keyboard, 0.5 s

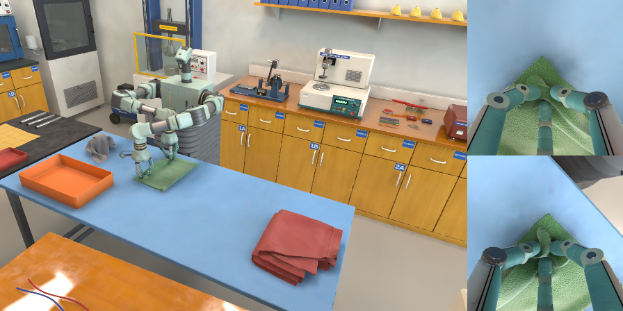R -306 911 1561, 0 100 0, 97 0 -24, 15, tips 0 -16 146, 13 8 146, -13 7 146. L -410 913 1371, 0 100 0, -72 0 69, 15, tips 0 17 146, 13 -7 146, -13 -7 147. Base. Camera 940, 3 50 87, 100 -5 0

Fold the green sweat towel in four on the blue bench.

R> a2 w6 z20 thumb 0 -7 1 index 5 4 0 middle -10 5 0 L> a6 s2 z17 thumb 0 5 0 index 6 -5 0 middle -7 -4 0
